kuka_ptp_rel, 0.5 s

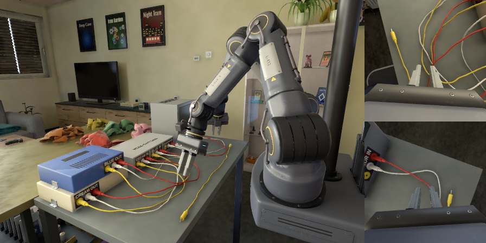R joints -41 54 -68 115 28 20 31, 447 -345 832, 18 -37 -91, -90 -44 0, 21. L joints -68 57 -54 118 2 33 93, 393 138 832, 14 39 -91, 94 -34 0, 21. Torso joints 466. Base. Camera 66 745 1180, 46 -85 -24, -88 -47 -2

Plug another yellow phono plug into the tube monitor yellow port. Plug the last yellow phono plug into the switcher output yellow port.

R: PTP_REL {A1 -7.68, A2 4.63, A3 -6.02, A4 7.63, A5 5.08, A6 4.34, A7 12.93}
L: PTP_REL {A1 4.88, A2 -4.51, A3 -6.57, A4 10.05, A5 -0.92, A6 -3.42, A7 6.64}
